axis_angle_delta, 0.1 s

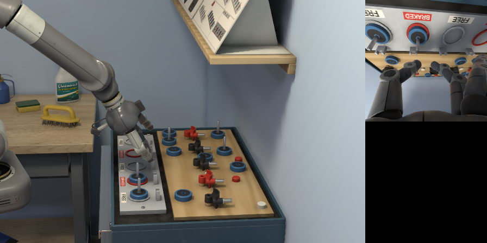R 493 -118 101, 49 -10 -86, 32 95 8, 23, tips 0 -24 176, 30 119 162, 0 22 178, -30 120 161. Base. Camera -168 -1582 799, 44 83 -35, 89 -46 2

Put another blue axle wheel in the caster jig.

position: 4.8 1.0 0.3; rotation: -0.05 -0.82 0.57 0.1; gripper: 2.3; thumb: 0.0 0.0 0.0; index: 0.0 0.4 -0.4; middle: 0.0 0.0 0.0; ring: 0.0 0.4 -0.3
base: 0.0 0.0 0.0
